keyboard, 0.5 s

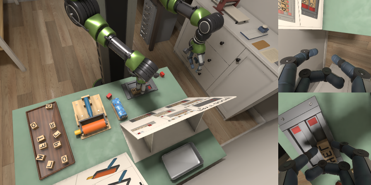R 81 681 452, 2 100 -3, 8 -3 -100, 7, tips 0 -24 145, 12 23 147, -12 -22 98. L 371 573 531, 26 88 -41, -34 48 81, 8, tips 0 24 146, 12 -23 147, -12 21 97. Base. Camera 719, 10 85 52, 99 -12 0

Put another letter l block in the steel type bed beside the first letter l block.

R> a35 r40 s36 k12 q15 l9 x1 L> x1
